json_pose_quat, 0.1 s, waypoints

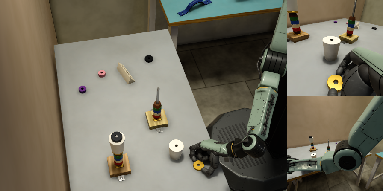R 545 321 799, 48 15 -87, 30 -95 0, 22, tips 23 27 129, 23 84 130, 8 53 89, -14 49 79. Camera 1012 1035 2228, -20 -61 -77, -95 30 1
{"arm": {"position": [0.545, 0.321, 0.799], "rotation": [0.038, -0.955, -0.146, -0.257], "gripper": 0.022, "thumb": [0.023, 0.027, 0.129], "index": [0.023, 0.084, 0.130], "middle": [0.008, 0.053, 0.089], "ring": [-0.014, 0.049, 0.079]}}

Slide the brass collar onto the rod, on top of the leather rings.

{"arm": {"position": [0.546, 0.320, 0.797], "rotation": [0.039, -0.955, -0.150, -0.254], "gripper": 0.006, "thumb": [0.023, 0.033, 0.127], "index": [0.024, 0.077, 0.128], "middle": [0.008, 0.052, 0.082], "ring": [-0.014, 0.049, 0.074]}}
